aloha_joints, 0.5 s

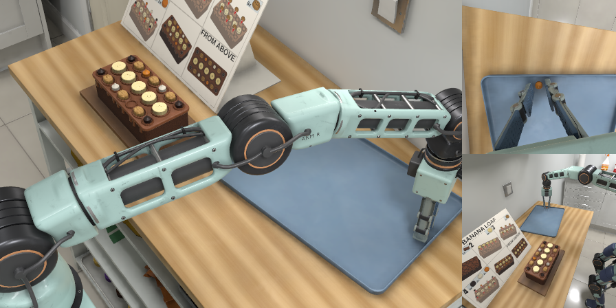R joints 11 76 -14 31 13 72 47, 712 -190 28, 1 -3 -100, -91 -41 0, 26. Torso joints 402. Base. Camera -61 -625 1066, 41 56 -72, 81 -59 0
[0.196, 1.321, -0.244, 0.549, 0.222, 1.264, 0.827, 0.19, 0.402, 0.000, 0.000, 0.000]

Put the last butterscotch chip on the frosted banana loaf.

[0.196, 1.321, -0.244, 0.550, 0.222, 1.264, 0.827, 0.09, 0.402, 0.000, 0.000, 0.000]
